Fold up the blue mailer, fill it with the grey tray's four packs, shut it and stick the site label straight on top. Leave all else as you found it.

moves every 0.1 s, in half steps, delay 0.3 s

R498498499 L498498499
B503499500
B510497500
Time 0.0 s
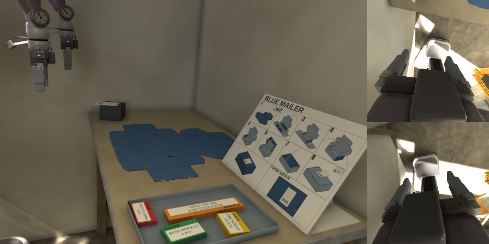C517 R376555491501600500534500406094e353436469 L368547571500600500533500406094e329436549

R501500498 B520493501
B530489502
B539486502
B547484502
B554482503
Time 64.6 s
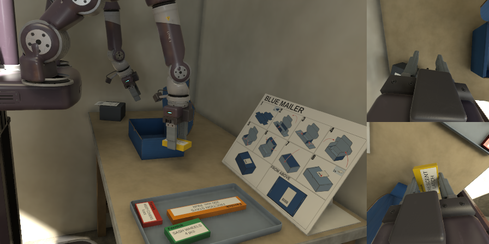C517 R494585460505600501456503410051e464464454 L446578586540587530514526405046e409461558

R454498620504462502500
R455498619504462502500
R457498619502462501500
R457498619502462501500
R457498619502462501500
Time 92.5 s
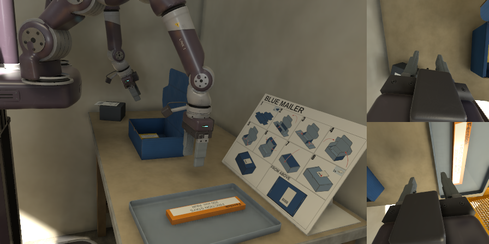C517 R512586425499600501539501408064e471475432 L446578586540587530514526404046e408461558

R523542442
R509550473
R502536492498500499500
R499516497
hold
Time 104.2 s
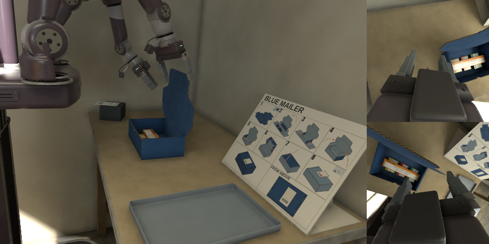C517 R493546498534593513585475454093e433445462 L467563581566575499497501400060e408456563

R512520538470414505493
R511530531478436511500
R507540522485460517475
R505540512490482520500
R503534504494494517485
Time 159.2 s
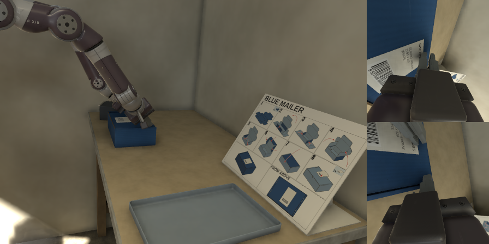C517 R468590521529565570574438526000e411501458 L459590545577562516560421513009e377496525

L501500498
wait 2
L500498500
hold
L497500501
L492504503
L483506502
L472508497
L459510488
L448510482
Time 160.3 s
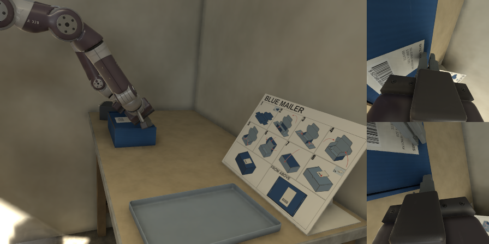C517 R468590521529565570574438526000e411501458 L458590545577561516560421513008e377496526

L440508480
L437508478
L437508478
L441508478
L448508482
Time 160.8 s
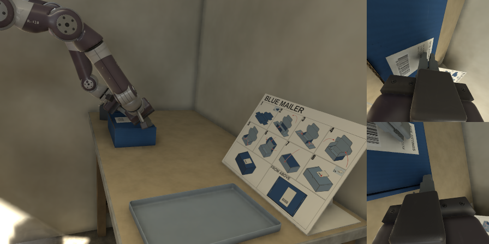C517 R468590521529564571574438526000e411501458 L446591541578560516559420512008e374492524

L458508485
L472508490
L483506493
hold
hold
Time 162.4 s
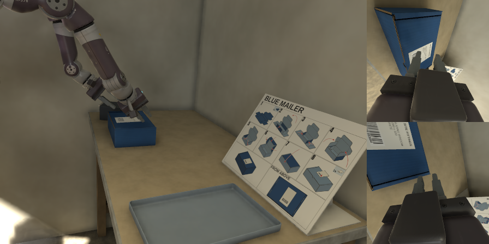C517 R464577509544568559577438515036e402481454 L429576554577563514562422511046e360474535

R475450435490532493512 L459460600520502508509
R478452439490530493500 L459462600520504508500
R481456442492528494508 L462466593519504508506
R485462447494526495500 L466472582517502507500
R489472460494520495500 L476478558513502505500
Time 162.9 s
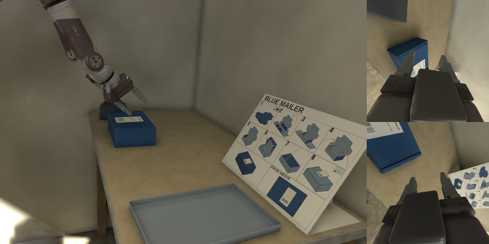C517 R459564492562568539575433498062e387468448 L418564581573565520566425497064e349466546

L489488526
R499496493
L502498496500498500500
hold
hold
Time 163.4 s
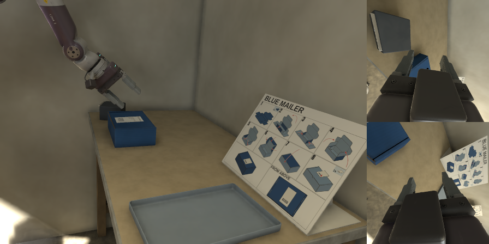C517 R456557483570567525571430489070e383462446 L412559596571565525569429488070e345464551

hold
hold
R497498496 L497498496
hold
hold
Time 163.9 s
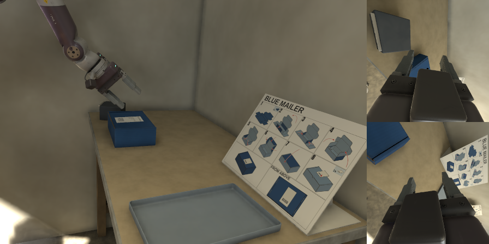C517 R456557483570567525571430489070e383462446 L412559596571566526570429489070e345464551

hold
L499498497
hold
hold
hold
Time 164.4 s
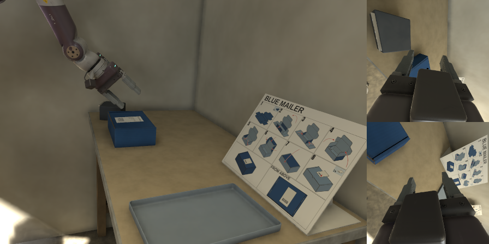C517 R456557483570567525571430489070e383461446 L412559596571566526570429489070e345464550

R499498497
done
